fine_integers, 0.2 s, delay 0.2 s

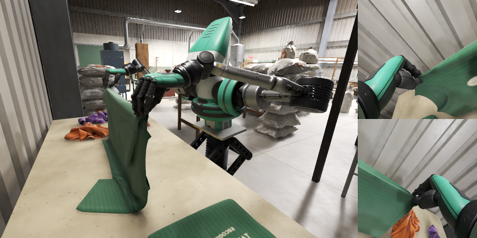R 556 -285 1152, 50 -1 -86, 86 0 50, 0, tips 17 38 125, 22 52 126, 2 47 125, -12 47 122, -28 48 109. L 556 336 1152, 50 1 -87, -87 0 -50, 0, tips 16 -37 125, 21 -52 126, 6 -51 126, -13 -47 122, -28 -49 109. Base. Camera 684 773 1268, -47 -84 -29, -88 48 1
55641,-28515,115154,19285,19170,5144,0,1657,3768,12455,2203,5231,12628,238,4664,12481,-1240,4692,12199,-2782,4846,10916,55620,33604,115192,-19297,19200,-5089,0,1578,-3691,12507,2146,-5184,12612,590,-5111,12599,-1255,-4698,12216,-2784,-4871,10918,0,0,0

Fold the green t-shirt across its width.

57298,-28480,115194,19292,19160,5144,0,2089,7716,10272,1770,2660,11372,547,3798,11970,-1241,4698,12203,-2774,4843,10917,57261,33573,115235,-19293,19184,-5097,0,2011,-7841,10271,1835,-2652,11369,492,-3845,11905,-1244,-4646,12194,-2775,-4868,10919,-1496,0,0
